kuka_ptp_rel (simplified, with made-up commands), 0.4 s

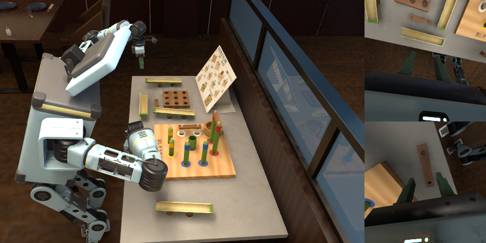R joints 102 30 -100 131 -107 85 34, 317 -91 70, 1 -1 -100, -93 37 -1, 50. L joints 121 77 -73 111 102 -108 30, 410 415 318, 6 -5 -100, -13 -99 5, 42. Torso joints 441. Base. Camera 245 -1124 1193, 21 74 -64, 97 -23 5

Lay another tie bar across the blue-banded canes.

R: PTP_REL {A1 -1.58, A2 -0.40, A3 -1.34, A4 0.06, A5 -2.42, A6 -0.40, A7 1.25}
